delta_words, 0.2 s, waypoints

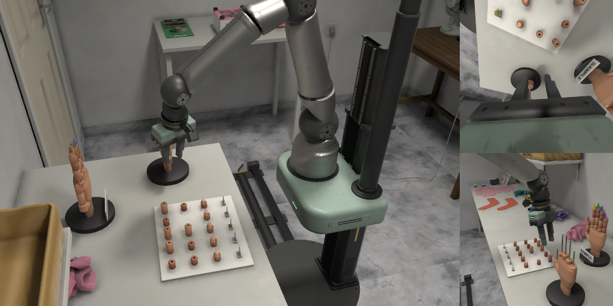R -162 684 958, -14 98 16, -75 0 -66, 34. Camera 841, 0 58 82, 100 0 0

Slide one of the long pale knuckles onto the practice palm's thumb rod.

R left 9 down 21 near 23 tipaway 1 cw 8 tipleft 1
